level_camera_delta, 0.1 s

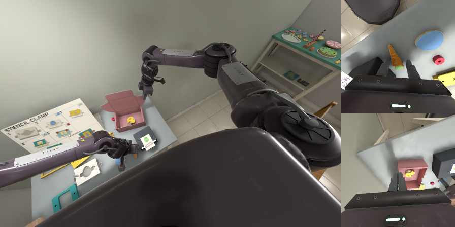R -169 580 459, -33 94 -11, 33 0 -94, 2. L -230 707 161, 0 98 21, -100 0 3, 46. Base. Camera 726, 0 86 50, 100 0 0

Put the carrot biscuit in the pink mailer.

R500500500500500500502 L501505501500500500497 B500500500
